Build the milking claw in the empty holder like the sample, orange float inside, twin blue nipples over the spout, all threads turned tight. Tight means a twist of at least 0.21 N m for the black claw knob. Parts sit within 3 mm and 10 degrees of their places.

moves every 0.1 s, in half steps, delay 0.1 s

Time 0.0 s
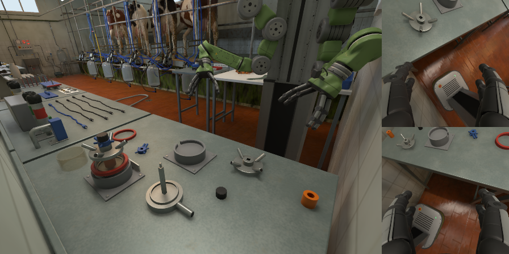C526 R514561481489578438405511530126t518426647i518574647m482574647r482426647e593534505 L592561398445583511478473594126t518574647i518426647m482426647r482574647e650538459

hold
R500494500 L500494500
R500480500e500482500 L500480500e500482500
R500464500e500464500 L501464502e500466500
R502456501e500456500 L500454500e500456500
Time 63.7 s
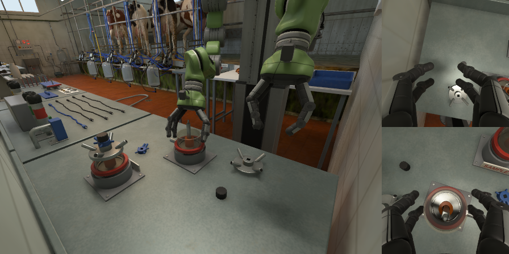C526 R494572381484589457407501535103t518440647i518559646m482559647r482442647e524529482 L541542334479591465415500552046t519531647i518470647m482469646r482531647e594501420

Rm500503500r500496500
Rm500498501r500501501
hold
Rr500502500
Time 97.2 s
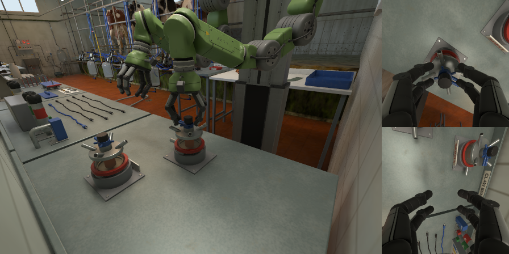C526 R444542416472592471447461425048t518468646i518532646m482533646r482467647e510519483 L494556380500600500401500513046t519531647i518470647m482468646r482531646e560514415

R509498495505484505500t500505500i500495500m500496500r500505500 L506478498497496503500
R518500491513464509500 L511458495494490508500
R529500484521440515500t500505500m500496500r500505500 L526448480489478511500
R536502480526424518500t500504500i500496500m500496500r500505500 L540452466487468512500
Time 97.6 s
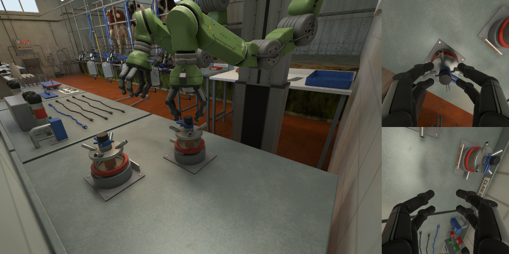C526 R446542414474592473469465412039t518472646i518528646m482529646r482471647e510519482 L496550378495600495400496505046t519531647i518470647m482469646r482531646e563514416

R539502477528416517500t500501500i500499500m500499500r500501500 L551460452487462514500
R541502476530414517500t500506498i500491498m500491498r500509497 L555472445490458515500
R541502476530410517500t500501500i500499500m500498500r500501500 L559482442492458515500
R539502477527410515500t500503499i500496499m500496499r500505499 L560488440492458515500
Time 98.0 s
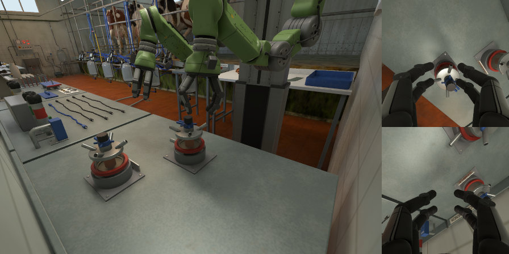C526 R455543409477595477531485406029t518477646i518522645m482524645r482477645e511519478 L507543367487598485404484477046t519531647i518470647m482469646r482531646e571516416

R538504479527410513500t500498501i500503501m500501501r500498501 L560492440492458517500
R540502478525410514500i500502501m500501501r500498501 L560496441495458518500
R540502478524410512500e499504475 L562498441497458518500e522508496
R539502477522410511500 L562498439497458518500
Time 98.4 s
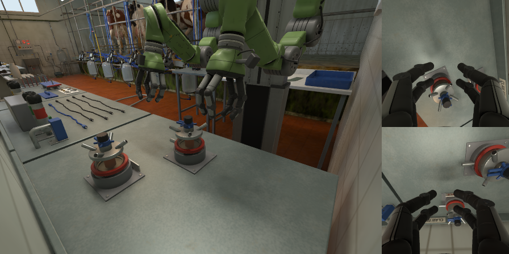C526 R463544404481596481583505444033t518475646i518525647m482525646r482475647e511519474 L519542354481595477418472450046t519531647i518470647m482469646r482531646e580520415

R539504477521408509500 L559498442495460520500
R539502477521408509500 L554498448497462519500
R538502479521408509500 L544498458498470515500
R538502479519408507500 L531498470499480511500
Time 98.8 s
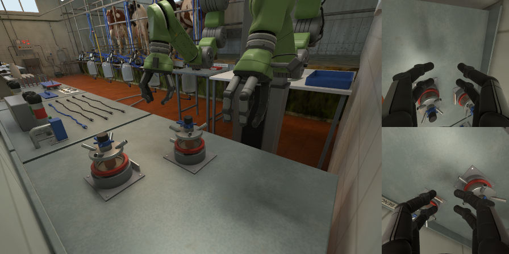C526 R472545398486598487597516517033t518475646i518525647m482525647r482475647e512518469 L531542342475592469440460430046t519531647i518470647m482469646r482531646e586522414

R538504479518408505500 L517498485499490504500
R537502477516408504500e504486476
R537502477515406502500e505478482 Le497508497
R538502479513406503500e505478482 L499498504498500501500
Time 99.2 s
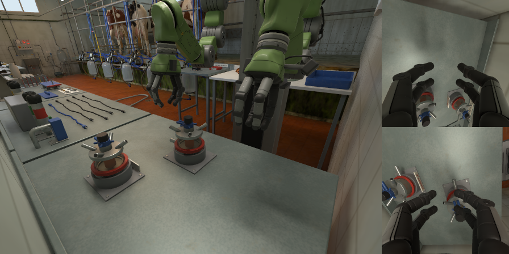C526 R479546393491599491564512576033t518475646i518525647m482525647r482475647e513515465 L532542340475592468443460429046t519531647i518470647m482469646r482531646e587523414

R538504481513406501500e507480481 Le498508499
R538502479513406501500e507478479 L501498502
R538502479510406499500e506478478 Le499500498
R538502479510406497500
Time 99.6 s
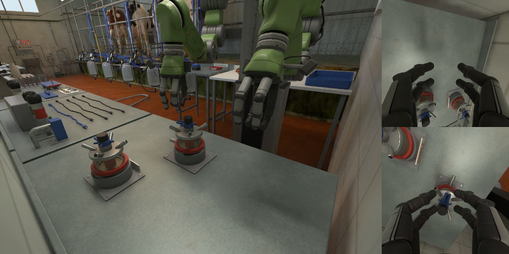C526 R488547389496600496502504600033t518475646i518525647m482525647r482475647e514511461 L532542340475591468443459429046t519531647i518470647m482469646r482531646e587524414

R536502480508408498500
R536502480507414496500
R529502484505430496500
R520500490503450497500
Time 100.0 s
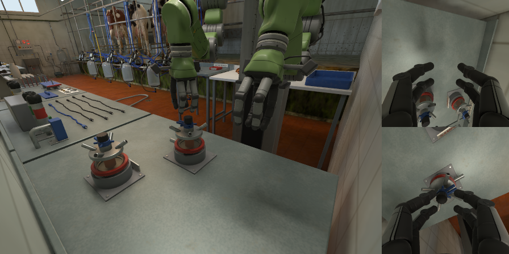C526 R494547385499600500452500588033t518475646i518525647m482525647r482475647e515510456 L532542340475591468443459429046t519531647i518470647m482469646r482531646e587524414

R512498497499472498500
hold
hold
hold
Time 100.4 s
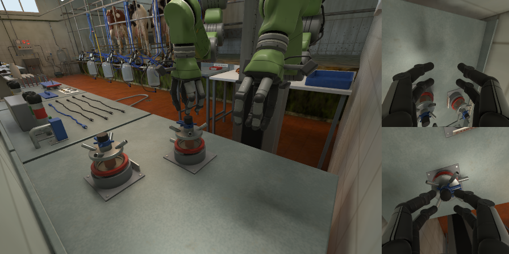C526 R495547384500600500441500581033t518475646i518525647m482525647r482475647e516510455 L532542340475591468443459429046t519531647i518470647m482469646r482531646e587524414

hold
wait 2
L499498504
hold
hold
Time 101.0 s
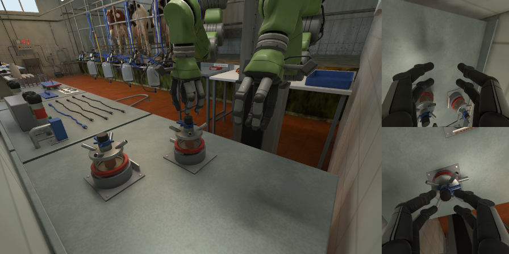C526 R495547384500600499441500581033t518475646i518525647m482525647r482475647e516510455 L532542340475591468443459429046t519531647i518470647m482469646r482531646e587524414

hold
R499516504
R499532504502500499500
R499540504
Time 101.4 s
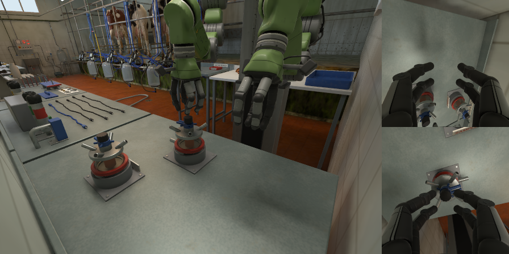C526 R495550384500600500441500581033t518475646i518525647m482525647r482475647e516512455 L532542340475591468443459429046t519531647i518470647m482469646r482531646e587524414

R501534502
R501522504
hold
hold
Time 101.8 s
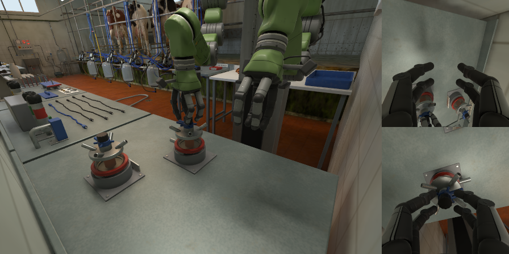C526 R495556384500600500441500581033t518475646i518525647m482525647r482475647e516514456 L532542340475591468443459429046t519531647i518470647m482469646r482531646e587524414

hold
Rt500509500i500491500m500491500r500509500
Rt500513500i500491501m500492501r500509501
Ri500491500m500492501r500509500
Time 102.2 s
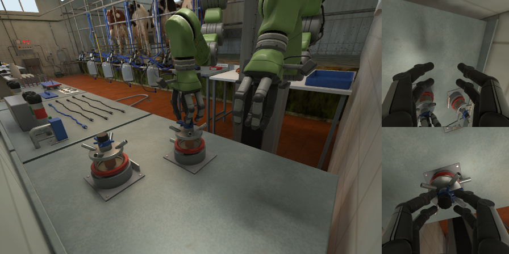C526 R495556384500600500441500581025t518480647i518521647m482521647r482479647e516514456 L532542340475591468443459429046t519531647i518470647m482469646r482531646e587524414

Ri500490499m500490500r500511499
Rt500502500i500489498m500492499r500511498
Rr500510498
Rm500495498r500512496
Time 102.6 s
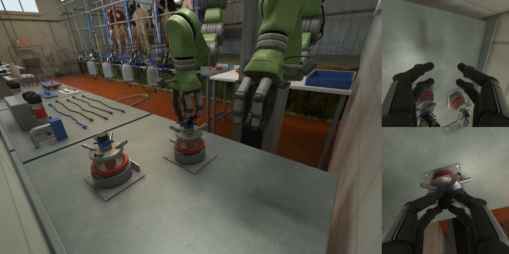C526 R495556384500600500441500581005t518488647i518509646m482513647r482488647e516514456 L532542340475591468443459429046t519531647i518470647m482469646r482531646e587524414

Ri500494499m500493498r500512496
Ri500492498m500491498
Ri500491497m500491498
Ri500490496m500491497
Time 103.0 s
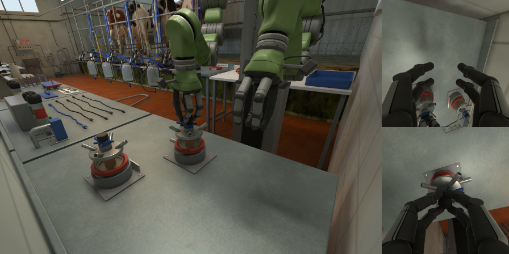C526 R495556384500600500441500581003t518488647i518507646m482509647r482490647e516514456 L532542340475591468443459429046t519531647i518470647m482469646r482531646e587524414

Ri500490494
R501500502500508500500
R501498502500544500500
R501498502500582500500
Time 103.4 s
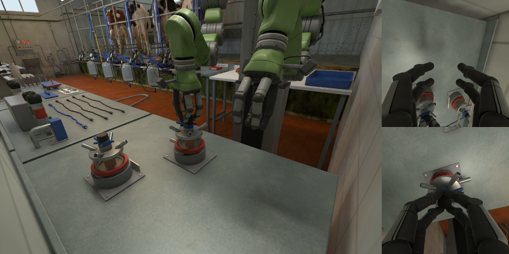C526 R495556385500600501446500584001t518488647i518505645m482509647r482490647e516514456 L532542340475591468443459429046t519531647i518470647m482469646r482531646e587524414

R500498500501604502500i500502501m500502500
R500498500501608502500t500502499i500503501m500503499
R501498502499608502500t500503499i500503502
R499498504498610501500m500500498
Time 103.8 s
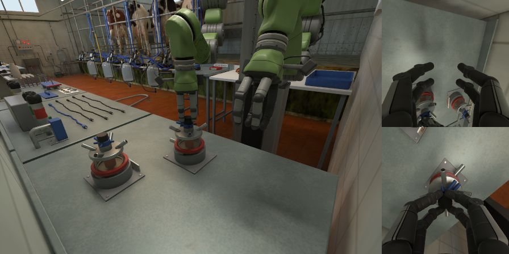C526 R495556384500600501516499599003t518489646i518508646m482512647r482492647e516511457 L532542340475591468443459429046t519531647i518470647m482469646r482531646e587524414

R499498504500610500500t500501500i500499500m500497498
R501498504500608500500t500499501i500496499m500494499
R501498504500608500500
R501498504500610500500e499492498
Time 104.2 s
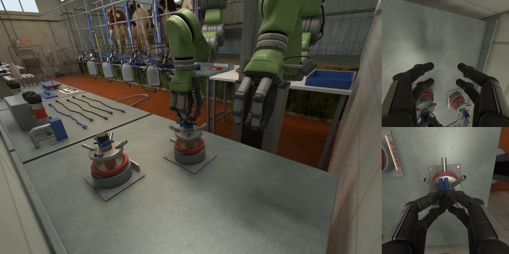C526 R495556384500600500581500558003t518489647i518508647m482512646r482493646e516507457 L532542340475591468443459429046t519531647i518470647m482469646r482531646e587524414

R501498504500610500500
R501500502500608500500
R501500502500608500500
R501498502500610500500
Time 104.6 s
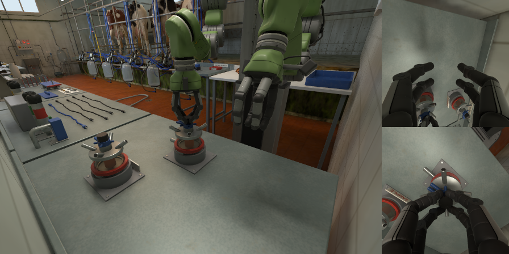C526 R495556384500600500599500484003t518489647i518508647m482511647r482493647e516505458 L532542340475591468443459429046t519531647i518470647m482469646r482531646e587524414

R501498502501610502500i500497498m500497500
R501500502501608502500i500496497m500496500
R501500502500608500500m500495499
R499498502500608500500t500500499i500494496m500494498
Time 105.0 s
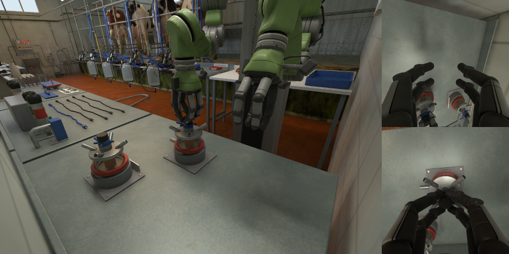C526 R495556384500600501558501419002t518489647i518507646m482511648r482493647e517501458 L532542340475591468443459429046t519531647i518470647m482469646r482531646e587524414

R499498502500610500500i500493496m500493497
R499498504498610501500m500492496
R501498504498608501500
R499498504500608500500e499490498
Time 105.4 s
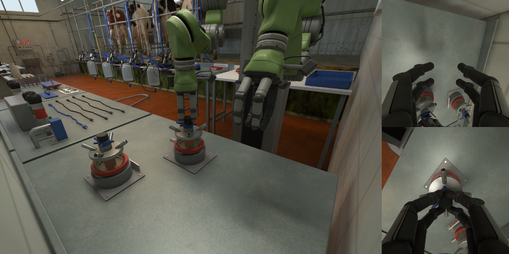C526 R495556384500600500483500401002t518488646i518507645m482510647r482492647e517497459 L532542340475591468443459429046t519531647i518470647m482469646r482531646e587524414

R499498504500610500500
R499498504500610500500
R501498504500608500500e499494496
R501498504500608500500
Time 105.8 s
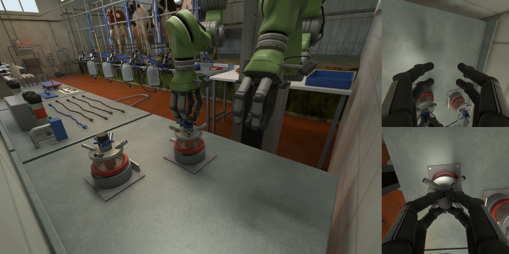C526 R495556384500600500418500442002t518488646i518507645m482509646r482492647e517495459 L532542340475591468443459429046t519531647i518470647m482469646r482531646e587524414

R501498504500610500500e499504498 Le497500497
R499498504501610502500
R501498504501608502500e499506498 Le499498498
R501498504500602500500
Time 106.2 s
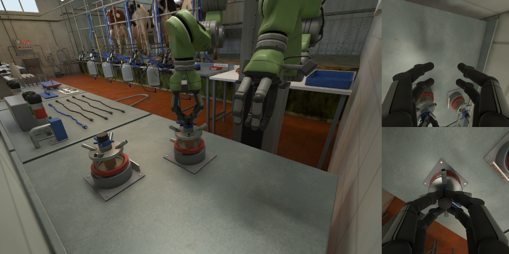C526 R495556384500600501401500517002t518488646i518506644m482509646r482492647e517495458 L532542340475591468443459429046t519531647i518470647m482469646r482531646e586524414

R501498504498566501500
hold
R501498504500504500500
hold
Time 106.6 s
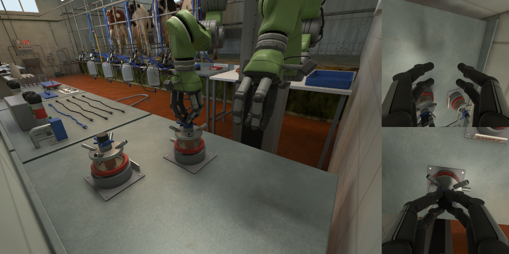C526 R495556384500600500415500553002t518488646i518506644m482509646r482492647e517494459 L532542340475591468443459429046t519531647i518470647m482469646r482531646e586524414

hold
Ri500500501m500501500r500506497
Rm500500501r500502499
Rt500499500i500500499m500500499r500499500
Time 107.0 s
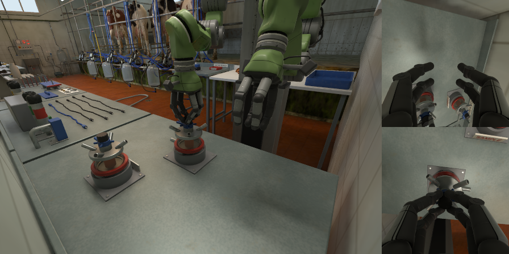C526 R495556384500600501415500553003t518488646i518507645m482510647r482492647e517494459 L532542340475591468443459429046t519531647i518470647m482469646r482531646e586524414

Rt500498500i500501499m500500499r500499500
Rt500497500m500501499r500498500
Rt500497500i500502500m500503500r500498500
Rt500494500i500506500m500508500r500493500
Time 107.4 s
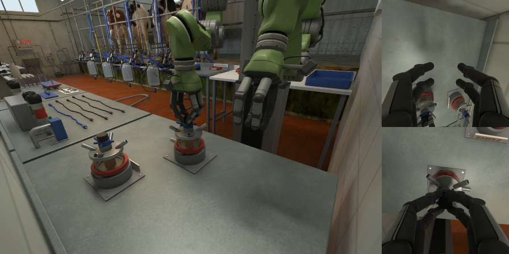C526 R495556384500600501415500553007t519486646i518509645m482511646r482490647e517494459 L532542340475591468443459429046t519531647i518470647m482469646r482531646e586524414

Rt500496500i500510501m500509501r500489500
Ri500511501m500506500r500489499
R501498502i500507501m500502500r500496499
Ri500502501r500501500
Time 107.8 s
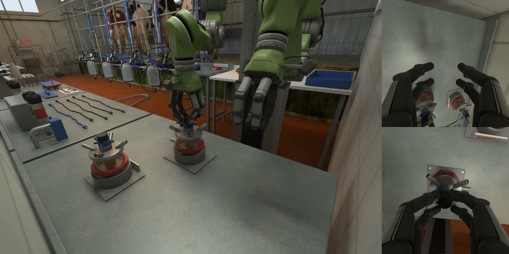C526 R495556384500600501415500553022t519481646i518519646m482519646r482479646e517494459 L532542340475591468443459429046t519531647i518470647m482469646r482531646e586524414

hold
hold
hold
R501498502500492500500
R501498504500452500500
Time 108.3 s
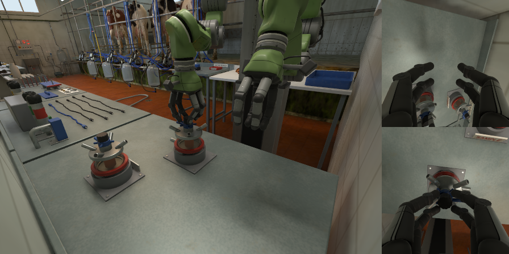C526 R495556384500600501415500553022t519481646i518519647m482519646r482481646e517494458 L532542340475591468443459429046t519531647i518470647m482469646r482531646e586524414

R501498504498408501500
R501498502498386501500
R499498502500382500500
R499498502500380500500
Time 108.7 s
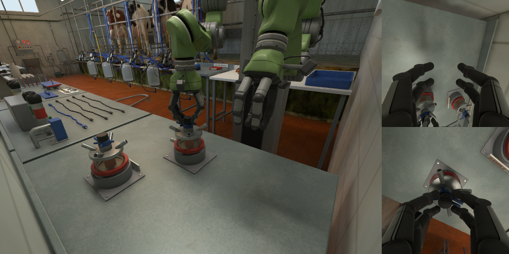C526 R495556384500600500400500491022t519481646i518519647m482519646r482481646e517497459 L532542340475591468443459429046t519531647i518470647m482469646r482531646e586524414

R501500502500380500500
R501500502500380500500
R501498504500380500500
R501498504499382498500
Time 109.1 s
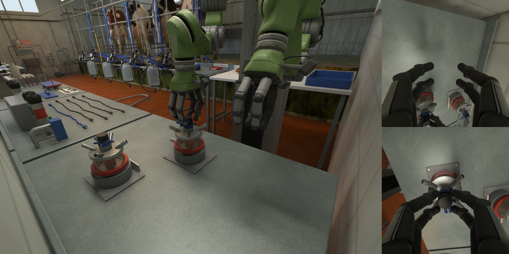C526 R495556384499600500442500418022t519481646i518519647m482519646r482481646e517501459 L532542340475591468443459429046t519531647i518470647m482469646r482531646e586524414

R501498502499382498500
R499498502500380500500
R501498502500380500500
R501500504500380500500
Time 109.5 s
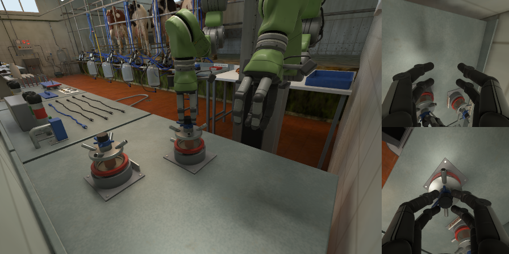C526 R495556384500600500524500403022t519481646i518519647m482519646r482481646e516504458 L532542340475591468443459429046t519531647i518470647m482469646r482531646e586524414

R501498504500382500500
R501498504500382500500
R501498502500380500500
R501500502500380500500
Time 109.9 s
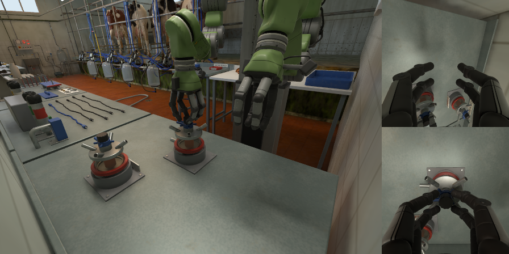C526 R495556384500600500589500455022t519481646i518519647m482519646r482481646e516507458 L532542340475591468443459429046t519531647i518470647m482469646r482531646e586524414

R501498502500380500500
R501498502500382500500
R501498502498382501500
R501500504500380500500
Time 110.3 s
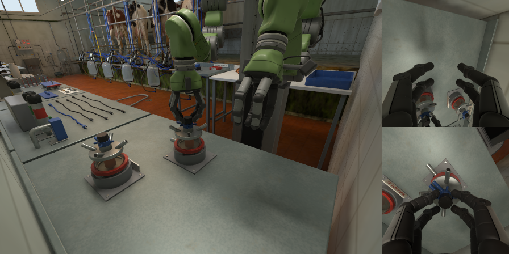C526 R495556384500600500592500538022t519481646i518519647m482519646r482481646e516510457 L532542340475591468443459429046t519531647i518470647m482469646r482531646e586524414

R501498504500380500500
R501498502500382500500
R499498502500382500500
R501498502500380500500
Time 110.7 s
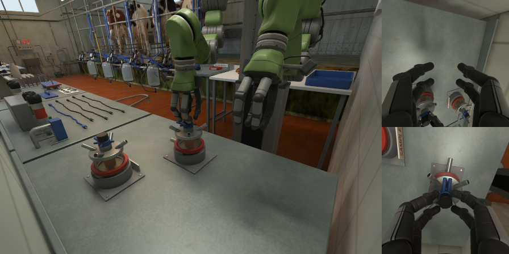C526 R495556384500600500531500595022t519481646i518519647m482519646r482481646e516513456 L532542340475591468443459429046t519531647i518470647m482469646r482531646e586524414

R501498502498388501500
R501498504498428501500
R501498504500472500500
hold
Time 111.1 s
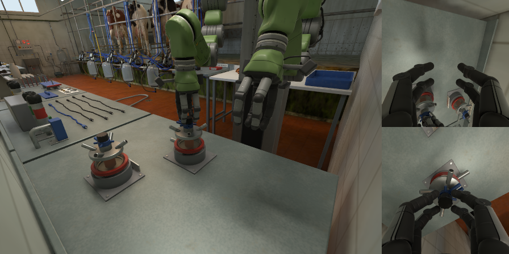C526 R495556384500600499468500595022t519481646i518519647m482519646r482481646e516515456 L532542340475591468443459429046t519531647i518470647m482469646r482531646e586524414

hold
Rt500507500i500491500m500492500r500509500
hold
Ri500490499m500492500r500510499
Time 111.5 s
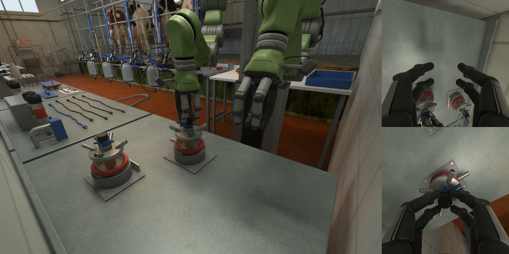C526 R495556384500600500468500595011t519487646i518513647m482514647r482487647e516515456 L532542340475591468443459429046t519531647i518470647m482469646r482531646e586524414

Ri500493499r500508499
Rt500501500i500490497r500511497
Rt500502500i500488496m500497500r500513496
Rt500503500i500487495m500496499r500514494
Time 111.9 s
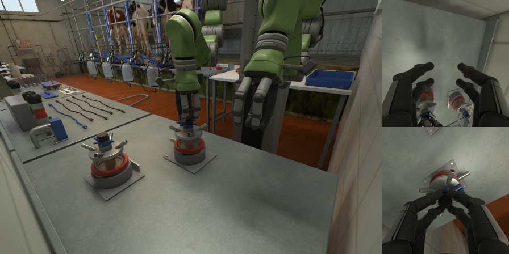C526 R495556384500600500468500595004t519488647i518509647m482511647r482492647e516515456 L532542340475591468443459429046t519531647i518470647m482469646r482531646e586524414

Rt500504500i500486494m500494499r500515492
Ri500485494r500515493
Rt499503499i500485493m500493498r500514493
hold
